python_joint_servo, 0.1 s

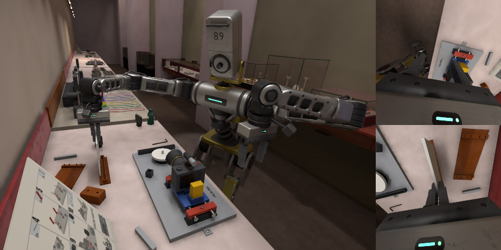R joints 100 34 -95 61 -83 95 -36, 569 -259 975, 0 0 -100, 89 -46 0, 4. L joints 124 66 -104 111 -71 101 -69, 380 300 1037, 0 0 -100, 91 -41 0, 64. Torso joints 358. Base. Camera 920 461 1354, -74 -56 -38, -62 78 7
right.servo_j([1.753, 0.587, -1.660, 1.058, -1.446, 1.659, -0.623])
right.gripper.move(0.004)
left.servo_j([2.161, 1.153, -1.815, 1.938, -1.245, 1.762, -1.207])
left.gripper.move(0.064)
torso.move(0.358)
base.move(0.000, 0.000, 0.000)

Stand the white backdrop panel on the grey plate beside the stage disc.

right.servo_j([1.817, 0.562, -1.640, 1.009, -1.428, 1.736, -0.641])
right.gripper.move(0.000)
left.servo_j([2.179, 1.140, -1.796, 1.914, -1.223, 1.795, -1.209])
